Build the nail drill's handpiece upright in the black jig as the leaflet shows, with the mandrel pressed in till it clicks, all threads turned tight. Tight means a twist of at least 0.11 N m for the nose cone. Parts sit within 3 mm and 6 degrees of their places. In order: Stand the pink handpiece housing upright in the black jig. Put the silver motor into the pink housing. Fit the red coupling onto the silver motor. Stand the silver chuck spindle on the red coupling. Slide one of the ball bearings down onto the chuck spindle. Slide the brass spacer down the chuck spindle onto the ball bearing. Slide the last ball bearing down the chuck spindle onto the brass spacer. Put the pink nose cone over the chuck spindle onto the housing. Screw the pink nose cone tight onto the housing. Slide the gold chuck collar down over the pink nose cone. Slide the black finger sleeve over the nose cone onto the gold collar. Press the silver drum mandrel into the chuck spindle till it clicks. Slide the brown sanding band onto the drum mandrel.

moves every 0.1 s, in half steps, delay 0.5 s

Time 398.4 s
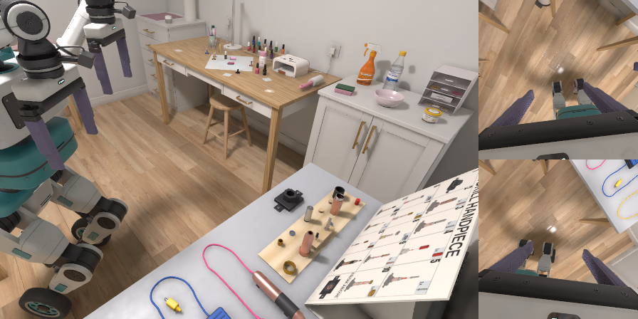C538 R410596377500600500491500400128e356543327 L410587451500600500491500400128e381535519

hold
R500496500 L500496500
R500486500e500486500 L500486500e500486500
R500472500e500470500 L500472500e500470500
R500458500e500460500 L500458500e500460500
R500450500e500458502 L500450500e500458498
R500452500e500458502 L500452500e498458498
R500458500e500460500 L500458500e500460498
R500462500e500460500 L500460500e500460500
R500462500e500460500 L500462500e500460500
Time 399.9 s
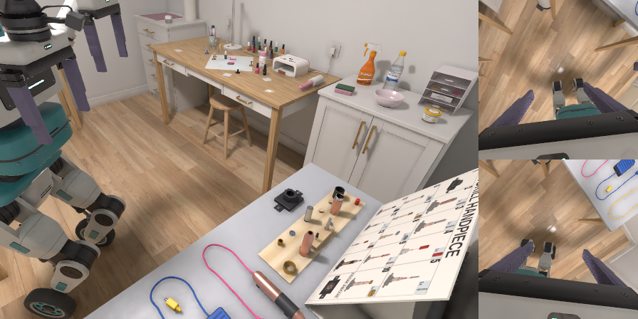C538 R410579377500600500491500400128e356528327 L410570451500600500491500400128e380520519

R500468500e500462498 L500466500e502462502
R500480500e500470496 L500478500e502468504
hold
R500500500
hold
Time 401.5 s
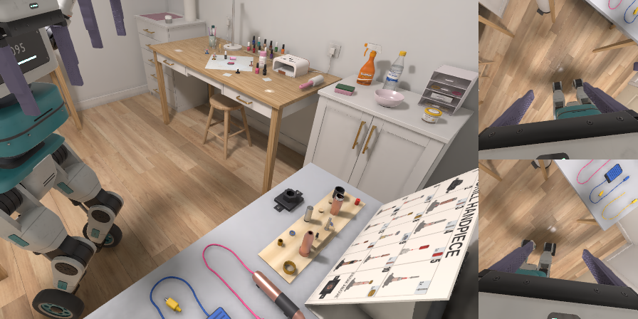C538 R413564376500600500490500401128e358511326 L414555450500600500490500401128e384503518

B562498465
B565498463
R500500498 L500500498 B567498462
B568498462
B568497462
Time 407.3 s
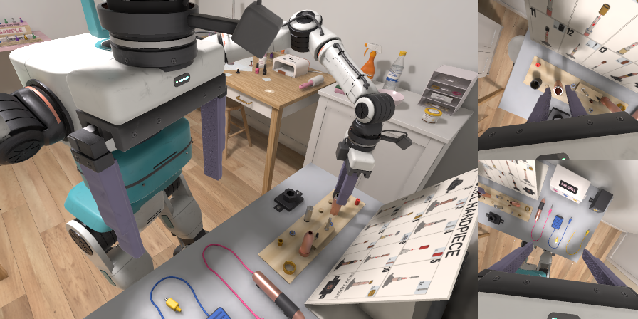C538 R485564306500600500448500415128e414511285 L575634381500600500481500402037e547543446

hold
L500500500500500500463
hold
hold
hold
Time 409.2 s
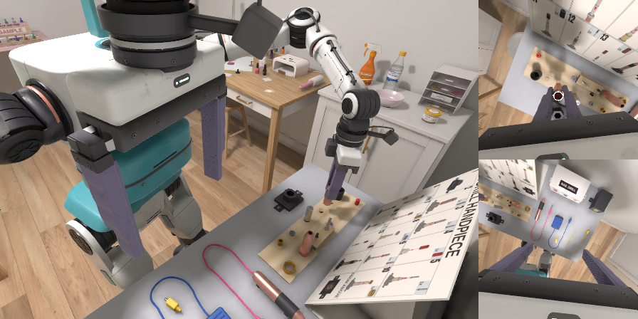C538 R485564306500600500448500415128e414511285 L567632385501600500482500402024e546542453

L488510504
L496506502
L500504500
hold
hold
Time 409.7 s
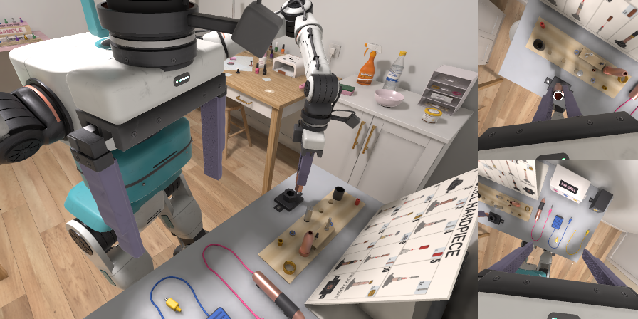C538 R485564306500600500448500415128e414511285 L548628392500600500485500401024e543538463

hold
hold
hold
hold
L488504500500498500500
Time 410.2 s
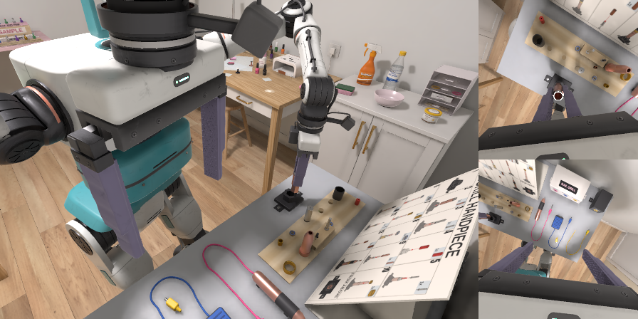C538 R485564306500600500448500415128e414511285 L547630393500600500485500401024e543538463

L478508500
L484508500
L496508500
L500510500
L500508500
L500508500
L500508500
hold
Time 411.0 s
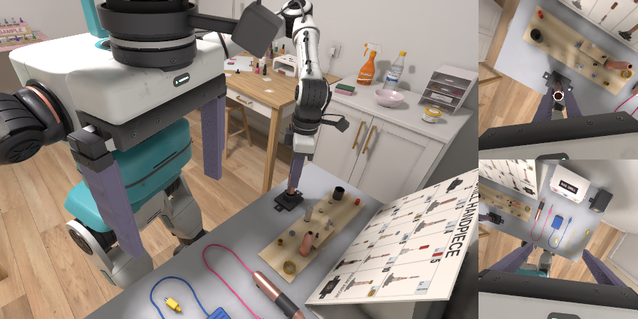C538 R485564306500600500448500415128e414511285 L544631393500600500486500401024e543538463

hold
hold
hold
L498510500
L498520500
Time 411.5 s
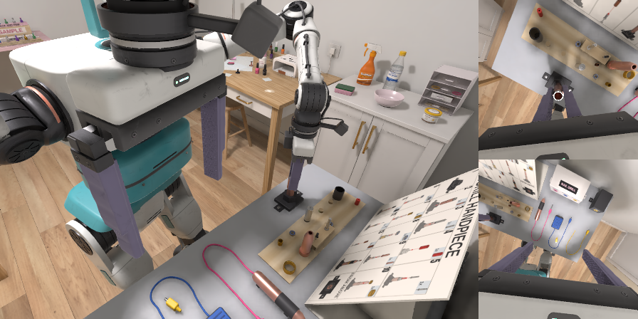C538 R485564306500600500448500415128e414511285 L544634393500600500486500401024e544539463

L498522500
L498518500
hold
hold
hold
L498502500498500500512
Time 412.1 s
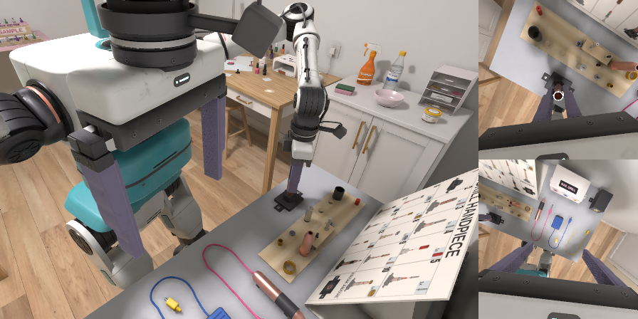C538 R485564306500600500448500415128e414511285 L544637393500600500486500401024e544541462

hold
L498502500500500502500
hold
hold
hold
L502486500
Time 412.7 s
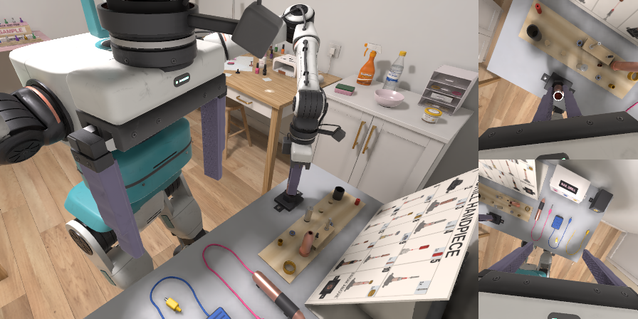C538 R485564306500600500448500415128e414511285 L544638393501600500486500401024e544542462

L502462500
L502434498500498500492
L502410494
L510404480
L521414460500498500500
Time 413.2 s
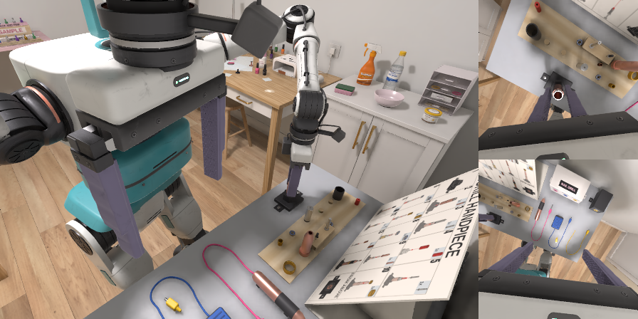C538 R485564306500600500448500415128e414511285 L543638393500600500486500401036e544542462

L529454440
L535514429
L533562436500498500500e517522426
L525580456e515530444
L514574476e511530466
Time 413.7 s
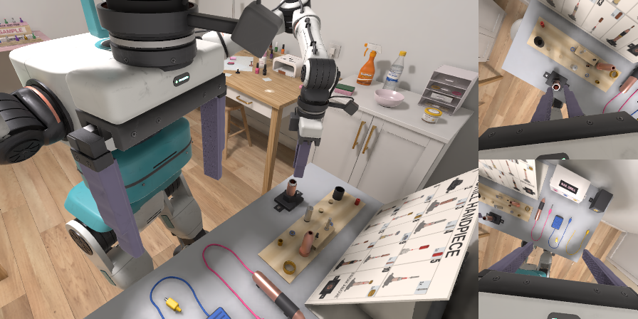C538 R485564306500600500448500415128e414511285 L545617389500600499487499401028e542535464

L506554492
L502532498
L500516500
L498508500
hold
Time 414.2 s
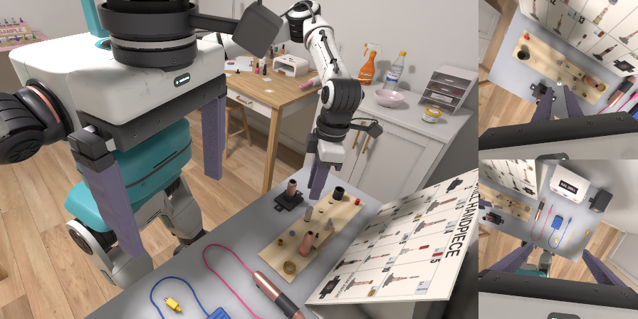C538 R485564306500600500448500415128e414511285 L553626374500600500489500401028e545537447

hold
hold
hold
hold
L502512500
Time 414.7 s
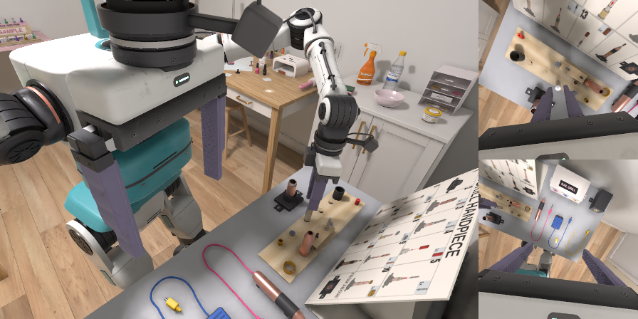C538 R485564306500600500448500415128e414511285 L553633374500600500489500401028e546541445

L502526500
L500530500
L500524500
L500518500
L500512500
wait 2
L500500500500498500472
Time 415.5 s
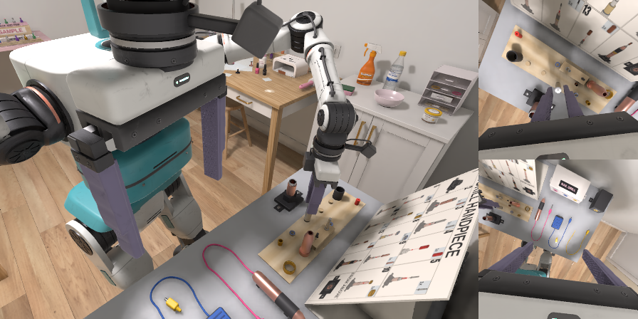C538 R485564306500600500448500415128e414511285 L554637374500600500489500401028e546543444

hold
hold
hold
hold
hold
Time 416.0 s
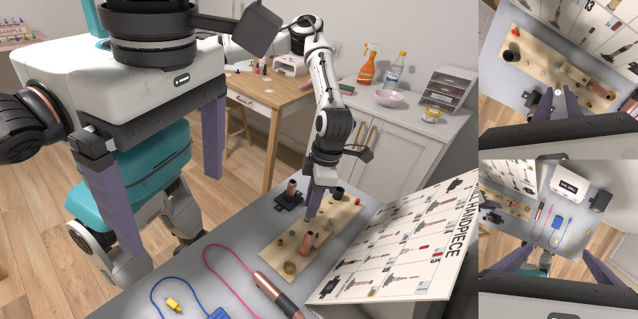C538 R485564306500600500448500415128e414511285 L554640374500600500489500401028e547545444

hold
hold
L500482502
L498460506
L496438516e492466522
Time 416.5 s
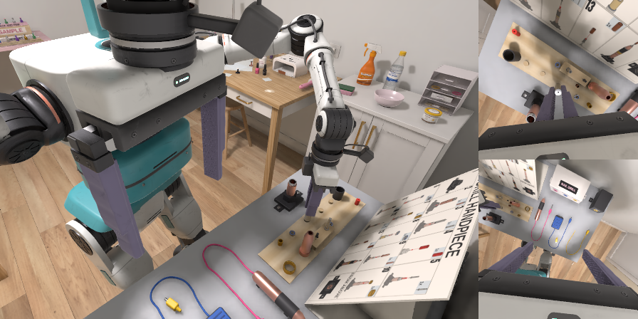C538 R485564306500600500448500415128e414511285 L554640374500600500490500401016e547545444

L492426528e487460536
L487428546e485466554
L483438560e483472566
L483454560e485484562
L485472552
L489490536
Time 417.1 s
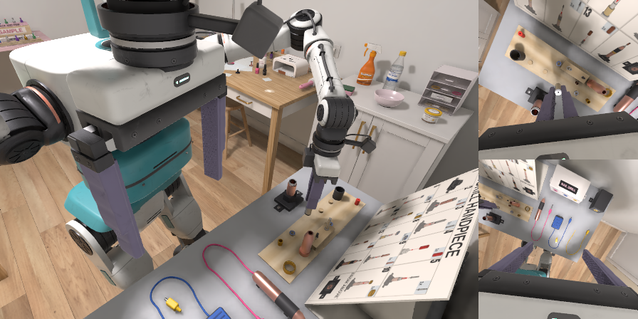C538 R485564306500600500448500415128e414511285 L553632375500600499490500401016e546541447

L494500520
L498506508
L500506502502500500500
hold
L500500500
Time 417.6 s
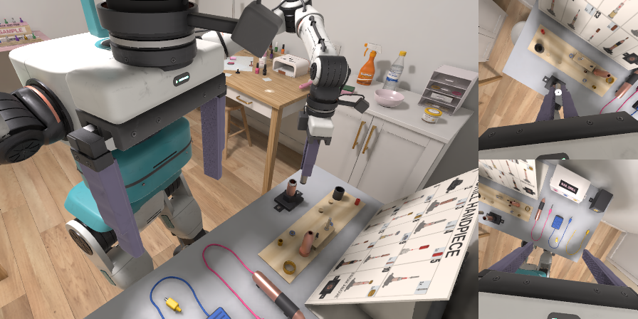C538 R485564306500600500448500415128e414511285 L549617389500600499490499401016e542535463

hold
hold
hold
L482504502
L466508503
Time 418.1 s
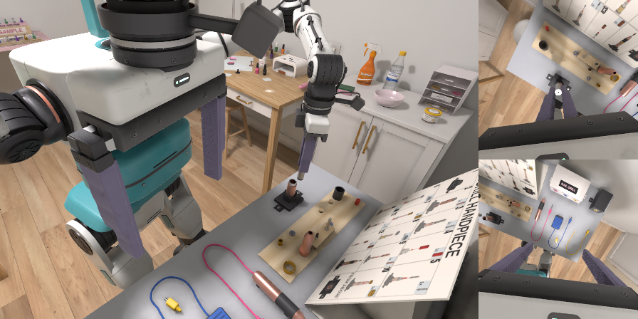C538 R485564306500600500448500415128e414511285 L548618392500600500489500401016e541535465

L476508502
L492506500
L498506500
L500506500
L500506500
L500506500
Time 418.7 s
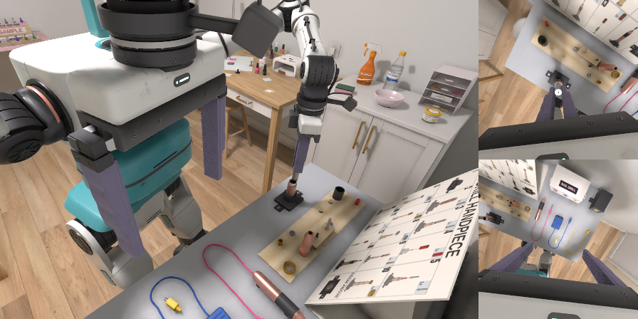C538 R485564306500600500448500415128e414511285 L544619393500600500489500401016e541535466

L500506500
L500504500
L500502500
hold
hold
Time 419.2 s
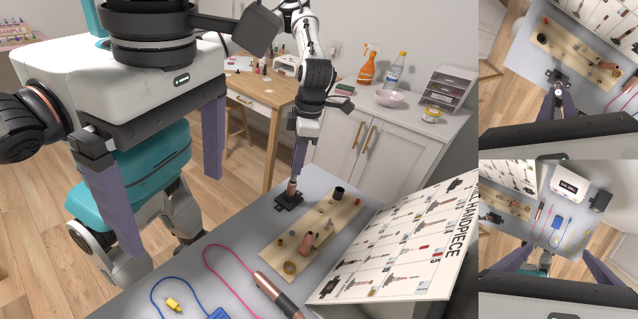C538 R485564306500600500448500415128e414511285 L543621393500600500490500401016e542536466

L500514500
L500528500
L500536500e504506494
L500538500
L500532500
L500524500
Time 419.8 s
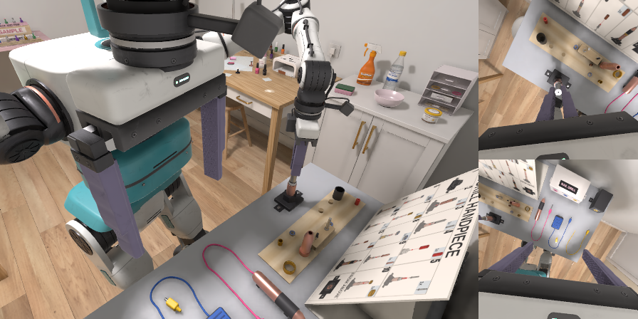C538 R485564306500600500448500415128e414511285 L544622393500600500490500401016e542536466

L500514502
hold
hold
L500504500
L500502500500500500512
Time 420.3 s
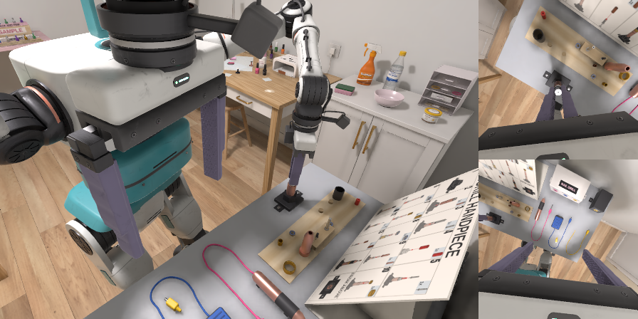C538 R485564306500600500448500415128e414511285 L544630393500600500489500401016e543539464

L500500500
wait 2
L500496500
L506480500
L518468500500500500495
L548482499
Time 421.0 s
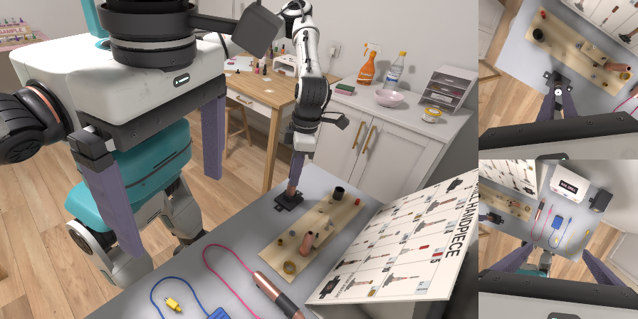C538 R485564306500600500448500415128e414511285 L544630393500600500489500401024e543539464

L576502495
L590518495e510516480
L594526495e510516476
L594530495e512522470
L594530495e513526466
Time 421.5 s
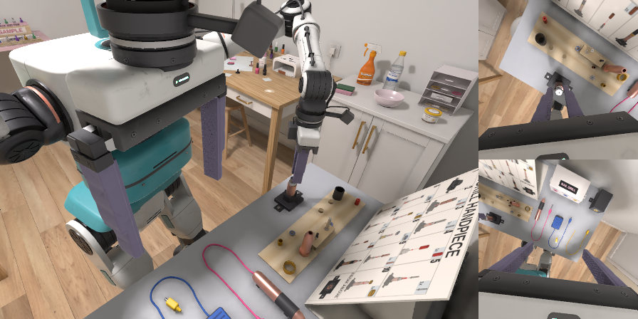C538 R485564306500600500448500415128e414511285 L545627393500600500489500401028e543538465

L594530495e513528460
L590530495e513532456
L580528495e511532456
L566526497e509528458
L542522497
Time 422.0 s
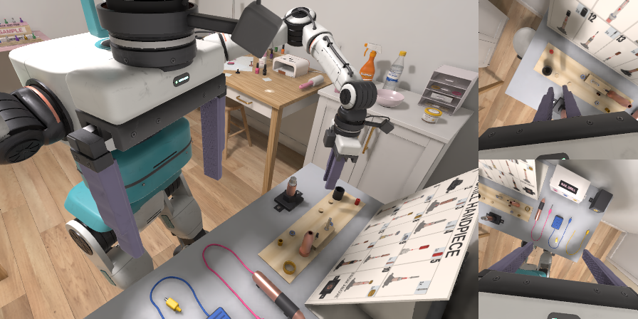C538 R485564306500600500448500415128e414511285 L572632391499600500489500401023e545543459

L522518498
L510514500
L504508498500500500500
hold
hold
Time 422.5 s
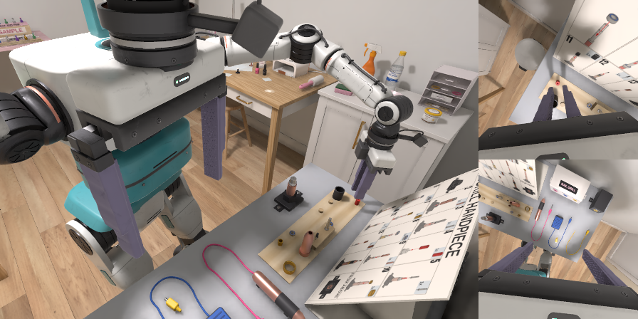C538 R485564306500600500448500415128e414511285 L592639391499600500489500401023e548551448

hold
hold
hold
L500512500
L500524500
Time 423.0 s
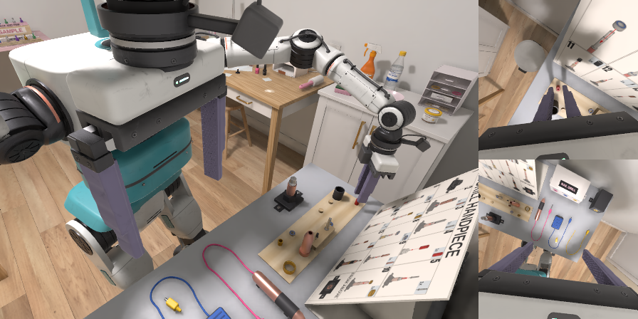C538 R485564306500600500448500415128e414511285 L595642390500600500489500401023e548554445

L500526500
L500520500
L500516500
L500510500
hold
hold
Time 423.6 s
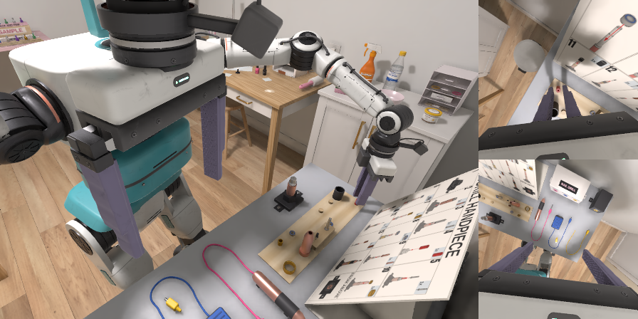C538 R485564306500600500448500415128e414511285 L595645390500600500489500401023e549555445

L500500500500500500477
hold
hold
hold
hold
hold
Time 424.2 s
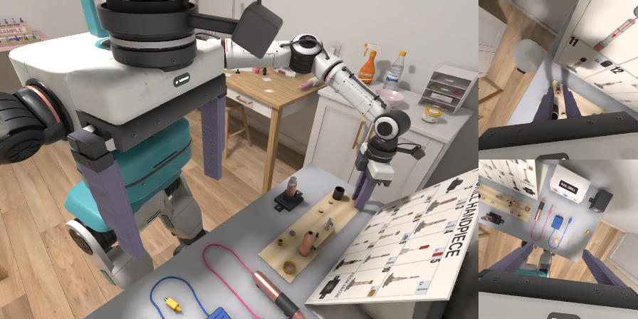C538 R485564306500600500448500415128e414511285 L595648390500600500489500401023e549557445

L498480500
L492458502
L470442502e494458530
L446440501e491450538
L426448503e489456544
L414462505e487464546
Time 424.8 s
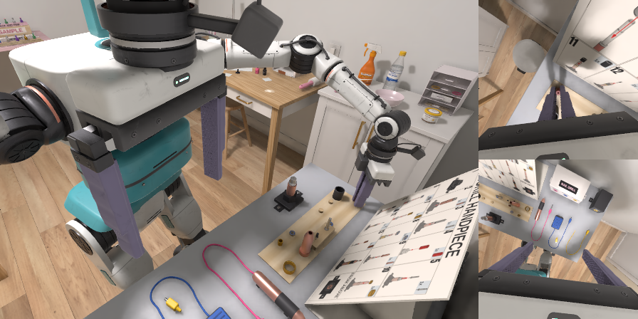C538 R485564306500600500448500415128e414511285 L595648390500600500489500401010e549557445

L410468507e487468542
L408468505500500502500
L408468503
L410468503
L420472503
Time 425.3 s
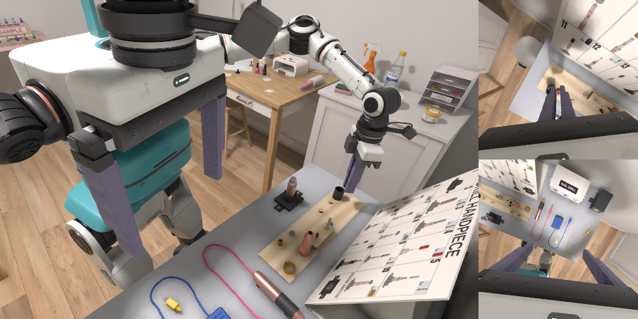C538 R485564306500600500448500415128e414511285 L584634390501600500489500401010e547547453

L434478503e490480512
L454484503
L472490502
L486496500
L492498500
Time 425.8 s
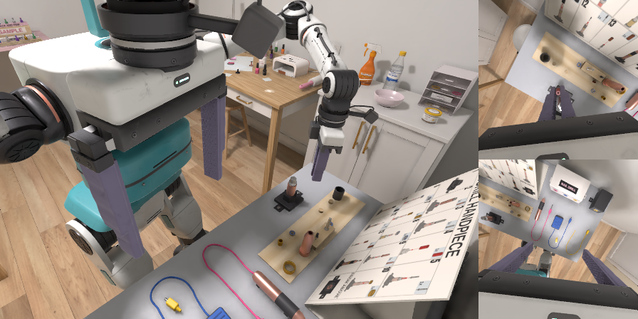C538 R485564306500600500448500415128e414511285 L556625392501600500489500401010e543539463

hold
hold
hold
hold
hold
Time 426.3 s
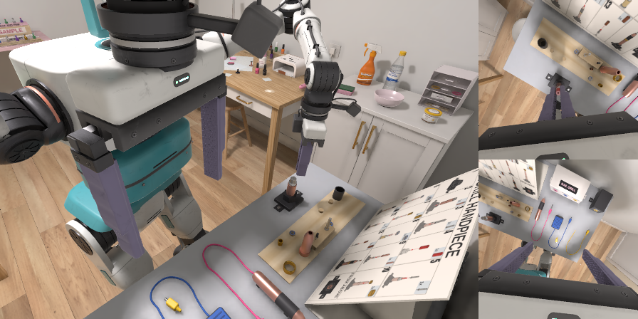C538 R485564306500600500448500415128e414511285 L547622393500600500489500401010e542536465

L488504500
L478508500
L484508500
L494508500
L498508500
L500508500
L500508500
L500506500
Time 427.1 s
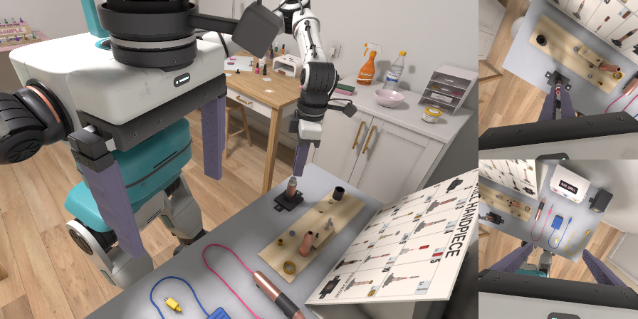C538 R485564306500600500448500415128e414511285 L544622392500600500489500401010e542536465

L500504500
hold
hold
hold
L500506500
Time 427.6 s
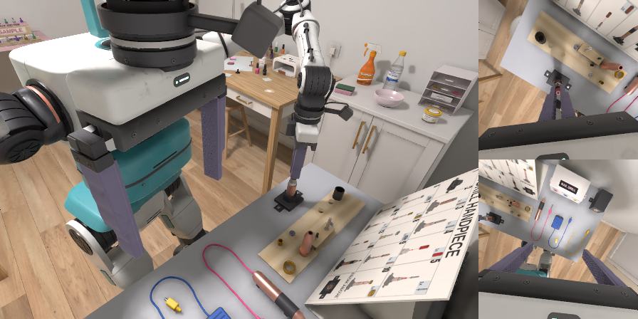C538 R485564306500600500448500415128e414511285 L544624392500600500489500401010e542537465

L500510500
L500508500
hold
hold
L500502500500500500512
hold
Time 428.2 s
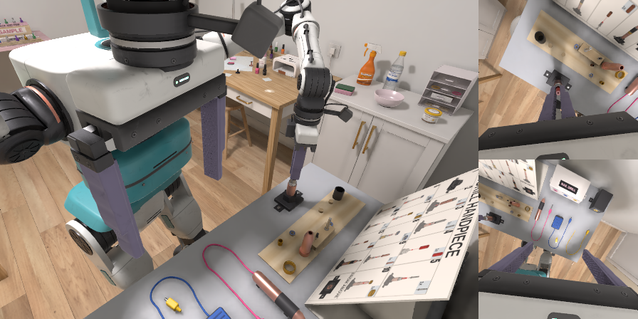C538 R485564306500600500448500415128e414511285 L544625392500600500489500401010e542537465

hold
hold
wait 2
L500486500500500500496
L502462498
L512442484
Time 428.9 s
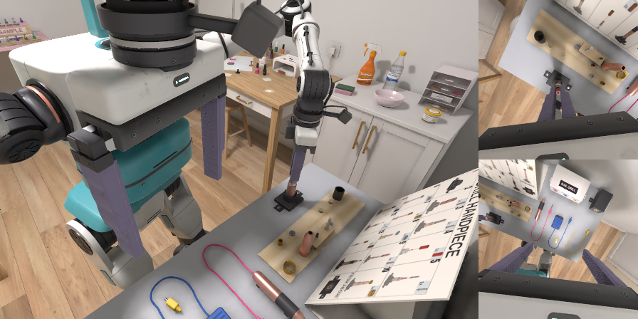C538 R485564306500600500448500415128e414511285 L544626393500600500489500401022e543538465

L527434464e494468470
L541452443
L551490425
L557524419
L557542419
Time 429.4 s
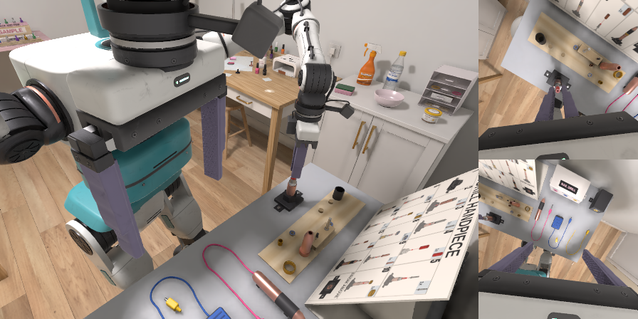C538 R485564306500600500448500415128e414511285 L544621392500600500489500401018e542537465

L549556429e509532420
L537570449e507536438
L522568468
L510550486
L504530496
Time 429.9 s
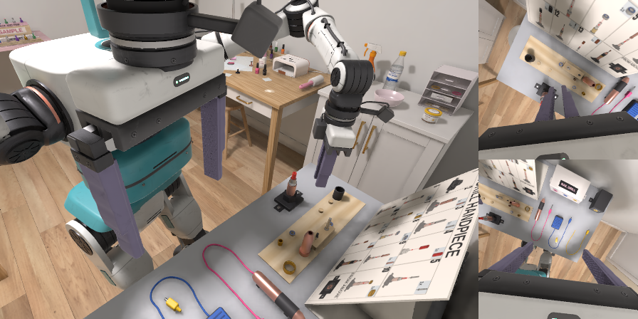C538 R485564306500600500448500415128e414511285 L557616374499600501489500401018e544534449

L502516500
hold
L500502502
hold
L502500500
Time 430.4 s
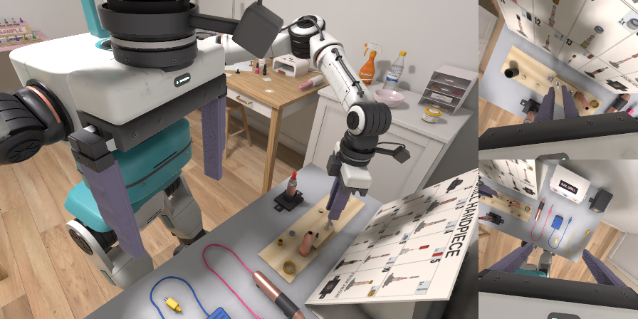C538 R485564306500600500448500415128e414511285 L564631364500600500489500401018e546544433

hold
hold
hold
L500516500
L502532500
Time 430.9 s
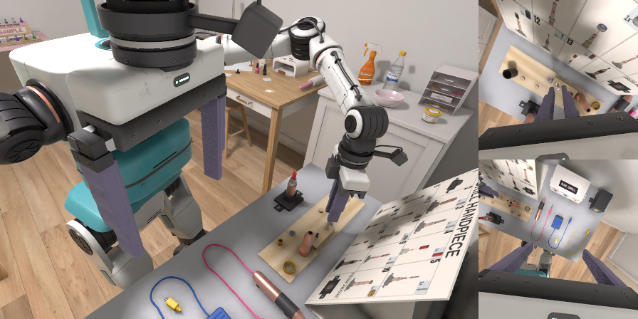C538 R485564306500600500448500415128e414511285 L564633364500600500489500401018e546545434

L504538500
L502534500
L500524500
L500516500
hold
hold
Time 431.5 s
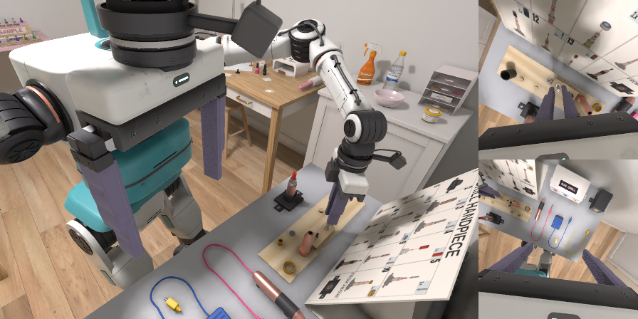C538 R485564306500600500448500415128e414511285 L564636364500600500489500401018e546547433

L498500500500500500481
hold
L500500500
hold
hold
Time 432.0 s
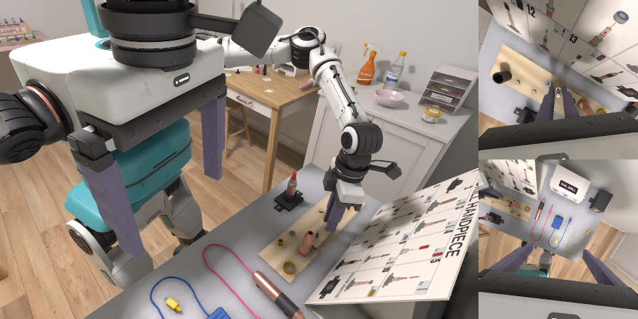C538 R485564306500600500448500415128e414511285 L565642364500600500489500401018e547550432

hold
hold
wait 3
L500488500
L500476500e496478502
L498464502e496474506
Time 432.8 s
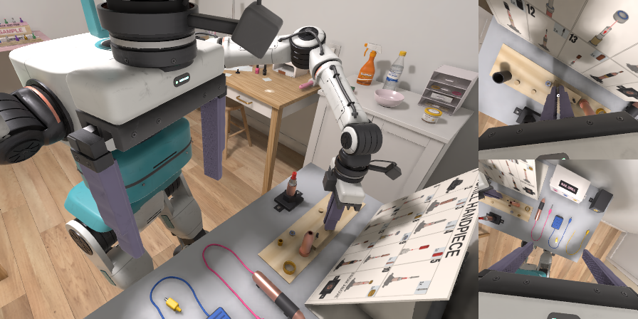C538 R485564306500600500448500415128e414511285 L565642364500600500489500401007e547550432

L494458508
L484448528
L469440548
L461438559
L455444565e487458572
L455446567e485466572
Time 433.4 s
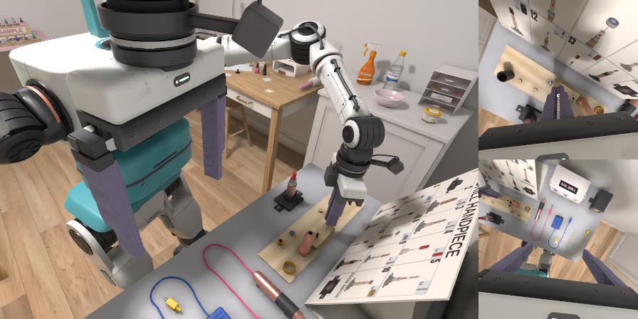C538 R485564306500600500448500415128e414511285 L564638364500600500489500401006e546546433

L455448565e483474572
L459456559
L467466552
L477484536
L486498520
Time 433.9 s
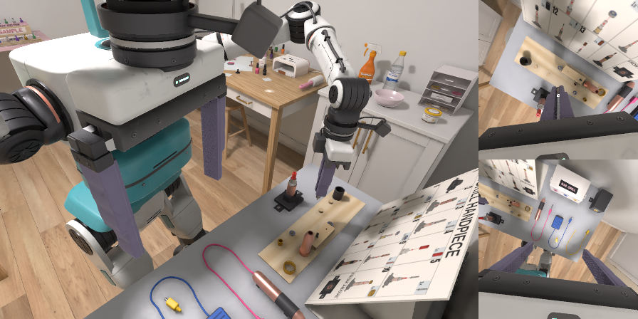C538 R485564306500600500448500415128e414511285 L556622377501600499489499401006e544536449

L494504508
L498506504
hold
hold
hold
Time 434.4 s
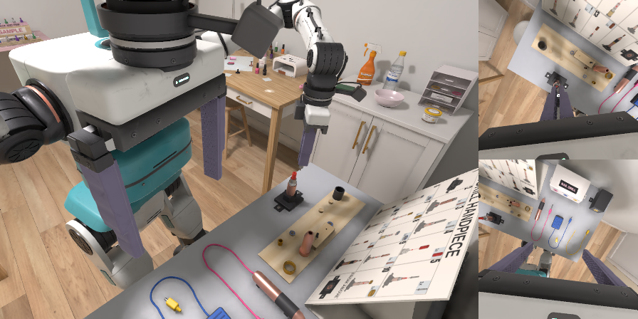C538 R485564306500600500448500415128e414511285 L546612391500600499489500401006e540532465

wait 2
L494504500
L490508500
L494510500
L498512500
L500512500
